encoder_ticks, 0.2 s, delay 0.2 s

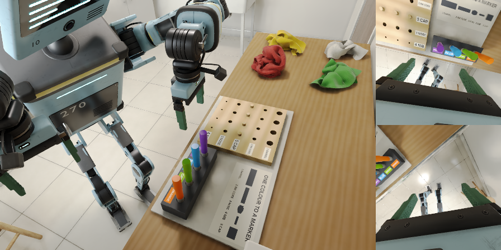R joints 150 42 -89 104 -65 103 -115, 461 -196 290, 0 0 -100, 0 -100 0, 110. L joints 150 40 -101 103 112 -93 86, 491 185 234, 1 0 -100, 40 -92 0, 110. Torso joints 336. Base. Camera 910 -143 702, -58 42 -70, 66 75 -9
3754,2528,1032,3232,1313,3225,740,110,3760,2498,902,3220,3325,993,3022,110,336,0,0,2048

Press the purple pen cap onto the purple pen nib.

done
